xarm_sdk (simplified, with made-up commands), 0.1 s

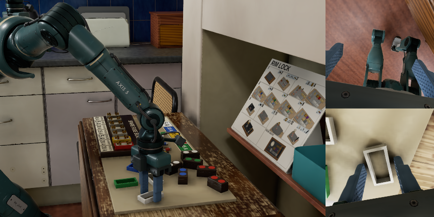R 97 -660 775, 0 0 -100, -24 -97 0, 44. L 311 167 1076, 0 0 -100, 0 -100 0, 110. Base. Camera -701 -1288 1294, 77 57 -27, 60 -80 1
right.set_servo_cartesian([97.1, -659.8, 775.1, 179.8, -0.1, -14.1])
right.set_gripper_position(344)
left.set_servo_cartesian([310.7, 167.1, 1075.9, 179.9, 0.0, 0.1])
left.set_gripper_position(850)
base.move(0.0, 0.0, 0.0)

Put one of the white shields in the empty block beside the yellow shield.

right.set_servo_cartesian([97.0, -659.8, 775.1, 179.8, -0.1, -14.1])
right.set_gripper_position(228)
base.move(0.1, 0.0, 0.0)
